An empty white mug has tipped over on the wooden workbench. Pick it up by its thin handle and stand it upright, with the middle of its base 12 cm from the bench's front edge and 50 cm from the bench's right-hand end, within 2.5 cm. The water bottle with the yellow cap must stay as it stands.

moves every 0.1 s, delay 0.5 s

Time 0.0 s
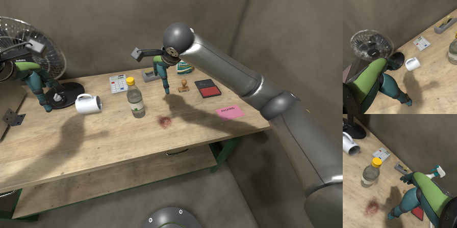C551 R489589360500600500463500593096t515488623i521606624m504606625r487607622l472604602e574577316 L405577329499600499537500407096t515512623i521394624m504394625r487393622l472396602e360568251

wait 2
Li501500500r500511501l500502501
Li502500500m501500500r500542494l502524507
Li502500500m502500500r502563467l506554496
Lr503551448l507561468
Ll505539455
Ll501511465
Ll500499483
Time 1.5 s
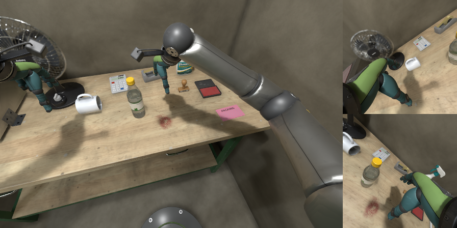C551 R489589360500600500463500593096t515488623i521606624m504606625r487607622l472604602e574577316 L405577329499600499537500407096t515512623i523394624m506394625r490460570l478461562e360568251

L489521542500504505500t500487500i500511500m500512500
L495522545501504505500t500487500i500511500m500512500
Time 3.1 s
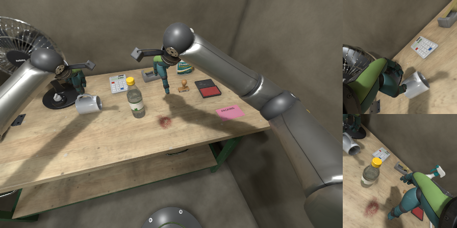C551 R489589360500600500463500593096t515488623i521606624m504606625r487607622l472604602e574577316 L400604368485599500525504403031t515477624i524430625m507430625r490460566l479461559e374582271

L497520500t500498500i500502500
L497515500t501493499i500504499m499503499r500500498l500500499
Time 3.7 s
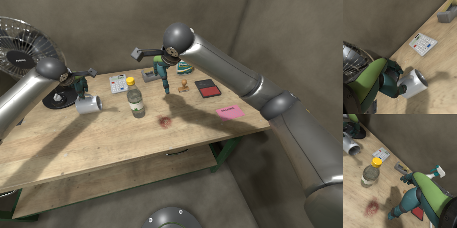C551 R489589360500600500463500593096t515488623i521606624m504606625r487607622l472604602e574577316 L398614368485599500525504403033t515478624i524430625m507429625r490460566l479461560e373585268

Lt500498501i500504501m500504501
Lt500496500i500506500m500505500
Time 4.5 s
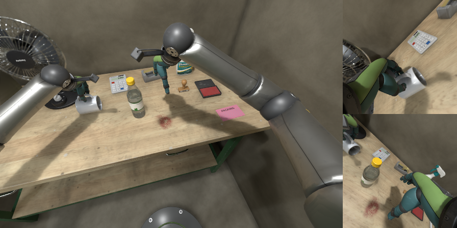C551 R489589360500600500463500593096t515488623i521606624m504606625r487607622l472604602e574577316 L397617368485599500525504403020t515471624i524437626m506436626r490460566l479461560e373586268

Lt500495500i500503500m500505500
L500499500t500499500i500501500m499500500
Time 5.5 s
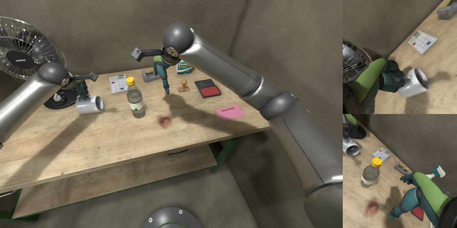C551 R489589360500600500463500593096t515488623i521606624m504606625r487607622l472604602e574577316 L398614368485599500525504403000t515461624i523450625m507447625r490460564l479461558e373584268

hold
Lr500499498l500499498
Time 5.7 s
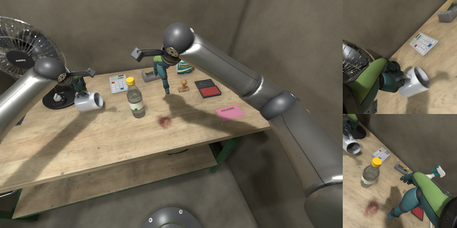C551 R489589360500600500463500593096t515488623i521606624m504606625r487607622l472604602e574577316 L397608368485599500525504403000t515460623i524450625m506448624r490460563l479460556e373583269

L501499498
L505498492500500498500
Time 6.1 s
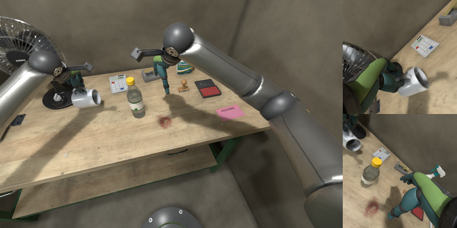C551 R489589360500600500463500593096t515488623i521606624m504606625r487607622l472604602e574577316 L398606368485599500525504403000t515460624i523450625m506449624r490460559l479460554e373582269

L523495466502499489500
L528495461502499485500r500499499e485497472
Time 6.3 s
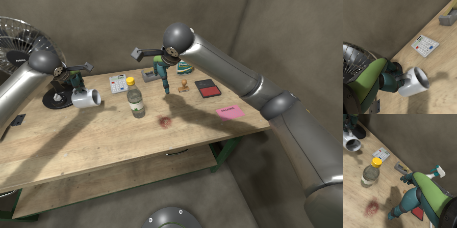C551 R489589360500600500463500593096t515488623i521606624m504606625r487607622l472604602e574577316 L398606368485599500525504403000t515460624i523450625m506449624r491460558l479460553e373582269

L532495460502500483500e485495471
L535496462501500481500
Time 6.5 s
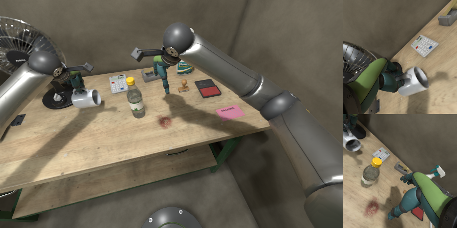C551 R489589360500600500463500593096t515488623i521606624m504606625r487607622l472604602e574577316 L399606365487599500525504403000t515460624i523450625m506449624r490459558l479459552e371582267

L537497465501499481500
L539497470502499481500
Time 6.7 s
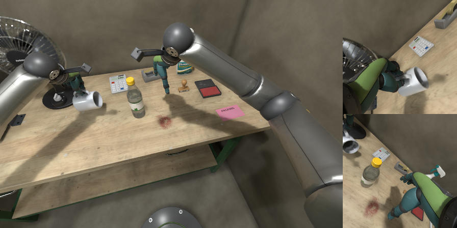C551 R489589360500600500463501593096t515488623i521606624m504606625r487607622l472604602e574577316 L404605359494600502526503403000t515460624i523449625m506449624r490459557l478459552e369583262

L541498475502500480500
L542499480502499480500
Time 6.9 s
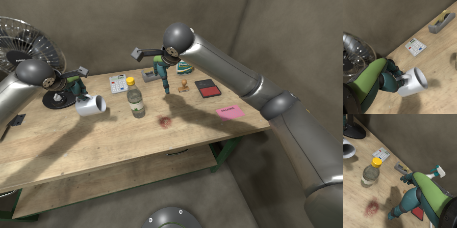C551 R489589360500600500463501593096t515488623i521606624m504606625r487607622l472604602e574577316 L410604350505600504527502404000t515460624i523449625m506449624r490458557l478459551e365581255

L544500484502498481500t503491497i498508497r500499499
L543501490503496482500
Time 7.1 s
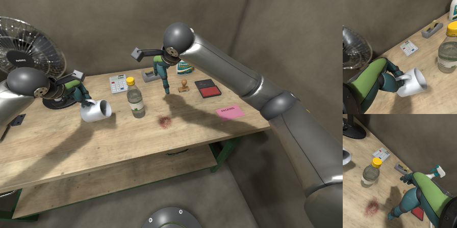C551 R489589360500600500463501593096t515488623i521606624m504606625r487607622l472604602e574577316 L419604343519598505527500404000t515460624i523449625m506449624r490458556l478459551e364581250

L544502495503495482500
L543503499503494482500
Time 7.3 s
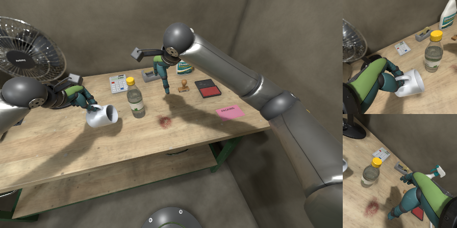C551 R489589360500600500463500593096t515488623i521606624m504606625r487607622l472604602e574577316 L428603336532594508528498404000t514459623i523449625m506450624r490458556l478459551e363582246

L543504502503493482500e526537509
L543505506504492483500e532540510
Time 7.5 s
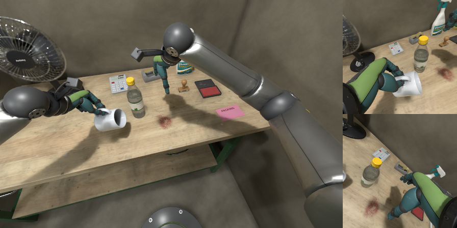C551 R489589360500600500463501593096t515488623i521606624m504606625r487607622l472604602e574577316 L438603333546589510528496404000t514459623i523449625m506450624r490458556l478459551e364585246

L543506510505491484500e539544509
L544507513505491484500e547545507
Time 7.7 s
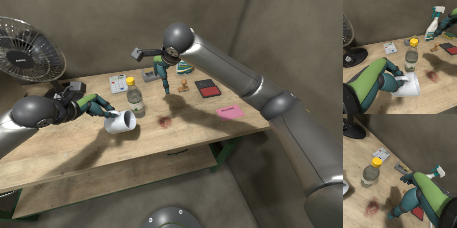C551 R489589360500600500463501593096t515488623i521606624m504606625r487607622l472604602e574577316 L448604331557581514531494405000t514459623i523449625m506450624r490457556l478459551e367592247

L544508515505492485500e550543504
L540510517505493487500e548536501
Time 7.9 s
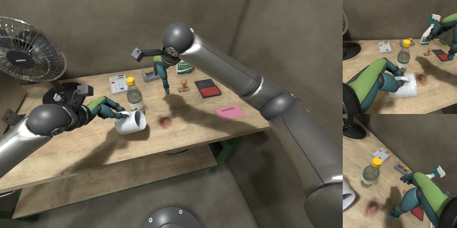C551 R489589360500600500463500593096t515488623i521606624m504606625r487607622l472604602e574577316 L458604332566573518535492407000t514459623i523449625m506450624r490457556l478459551e373600249

L533511516504494489500e542528499
L523509513503496492500e531519498
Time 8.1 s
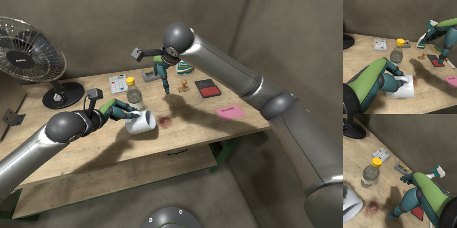C551 R489589360500600500463500593096t515488623i521606624m504606625r487607622l472604602e574577316 L468605334573563525540490409000t514459623i523449625m506450623r490457556l478459551e381610251

L515507509502497495500e520511497
L507504505
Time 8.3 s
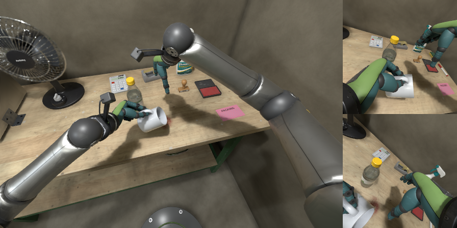C551 R489589360500600500463500593096t515488623i521606624m504606625r487607622l472604602e574577316 L479607337579553532544489411000t514459623i523449625m506451623r490457556l478459551e392620252

hold
hold
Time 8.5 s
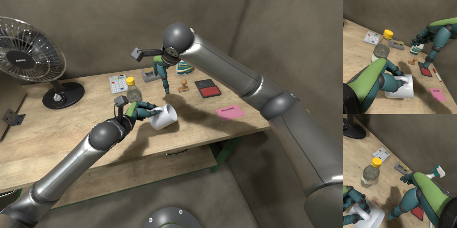C551 R489589360500600500463500593096t515488623i521606624m504606625r487607622l472604602e574577316 L487609341581544538547488413000t514459623i523449625m506451623r490457556l478459551e402626252

hold
hold
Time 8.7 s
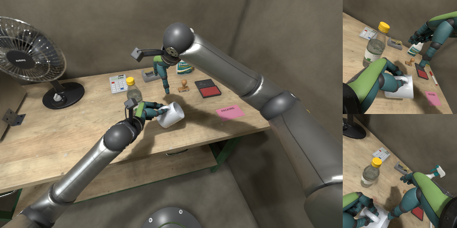C551 R489589360500600500463500593096t515488623i521606624m504606625r487607622l472604602e574577316 L492610344583539541549487414000t514459623i523450625m506451623r490457556l478459551e407628252

L507501502501498500500
L515504505501495500500
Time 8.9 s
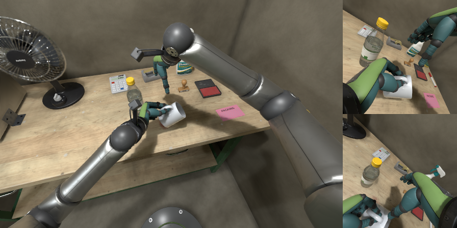C551 R489589360500600500463500593096t515488623i521606624m504606625r487607622l472604602e574577316 L493611345583538542549487414000t514460623i523449625m506451623r490457556l478459551e407629252

L520508506500494500500t502489496
L518510506500493500500
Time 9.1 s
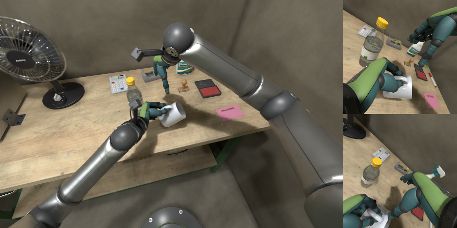C551 R489589360500600500463500593096t515488623i521606624m504606625r487607622l472604602e574577316 L493611345583538542550487414000t514460624i523449625m506451622r490457556l478459551e407629252

L512511504500493500500e523508496
L503511500500494500500
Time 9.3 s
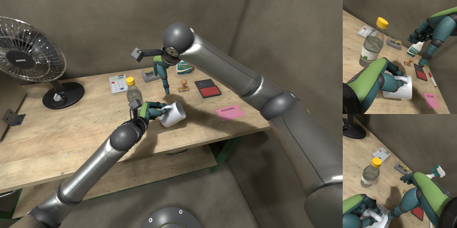C551 R489589360500600500463500593096t515488623i521606624m504606625r487607622l472604602e574577316 L493611345582538542550487414000t514460623i523449625m506451622r490457556l478459551e409630252

L491508496
L482509494499499500500
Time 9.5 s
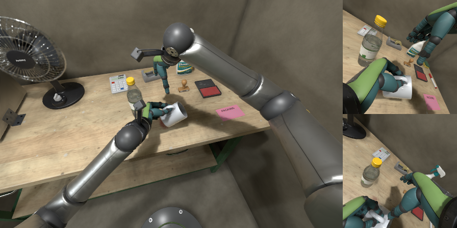C551 R489589360500600500463500593096t515488623i521606624m504606625r487607622l472604602e574577316 L498613347580538546553487416000t514460624i523449625m506451622r490457556l478459551e416632252

L477510494
L477510493e477496486
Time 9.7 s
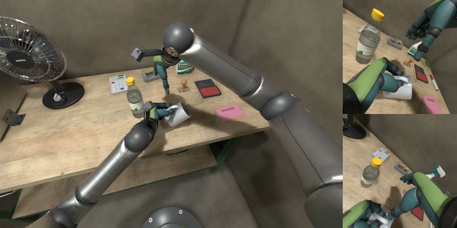C551 R489589360500600500463501593096t515488623i521606624m504606625r487607622l472604602e574577316 L501615348578538550558487419000t514459623i523449625m506451623r490457556l478459551e422634251

L477511492e476495485
L478511493i499507497e477495484
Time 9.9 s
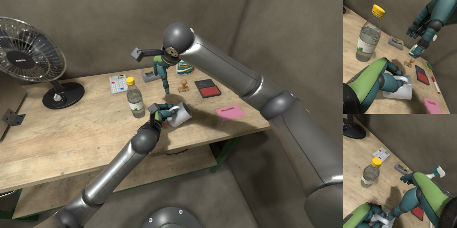C551 R489589360500600500463500593096t515488623i521606624m504606625r487607622l472604602e573577316 L501616348576537553561488421000t514459623i523450625m506452622r490457556l478459551e422635249

L480511493e480495484
L480511494e482495484
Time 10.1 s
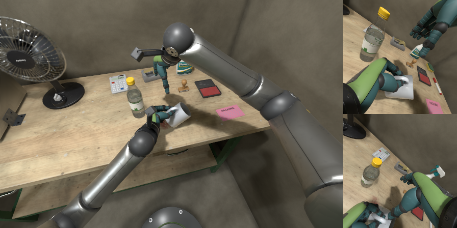C551 R489589360500600500463500593096t515488623i521606624m504606625r487607622l472604602e574577316 L496618347576537553561487422000t515459623i523450625m506452622r490457556l478459551e417634246

L483511495i498506498e485495486
L487510495e488496488
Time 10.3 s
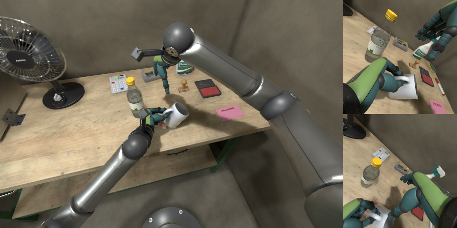C551 R489589360500600500463500593096t515488623i521606624m504606625r487607622l472604602e574577316 L491620345576538553561487422000t515459623i523450625m506451623r490457556l478459551e412633243

L490509496t501490497e491497490
L492507498
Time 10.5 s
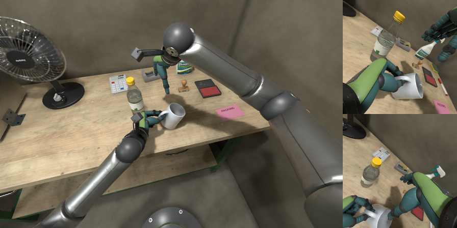C551 R489589360500600500463500593096t515488623i521606624m504606625r487607622l472604602e574577316 L487622343576538553561487422000t515459623i523450625m506451623r490457556l478459551e408632239

L496504499
hold
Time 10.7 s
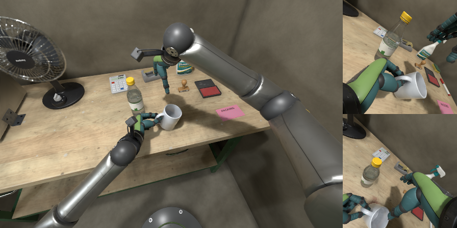C551 R489589360500600500463500593096t515488623i521606624m504606625r487607622l472604602e574577316 L482625342576538553561487422000t515459623i524451625m506450623r490457556l478459551e405631236

Li498507497m500503499
hold
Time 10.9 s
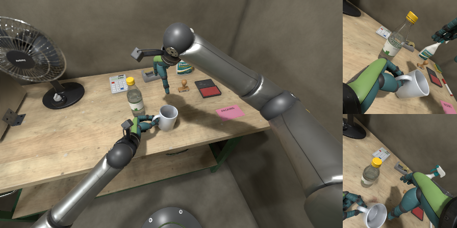C551 R489589360500600500463500593096t515488623i521606624m504606625r487607622l472604602e574577316 L480627341576538553561487422000t515459623i524450625m506450623r490457556l478459551e403631233

Lt500492497i499505498m500502499
Lt500497499i500501499m500501499
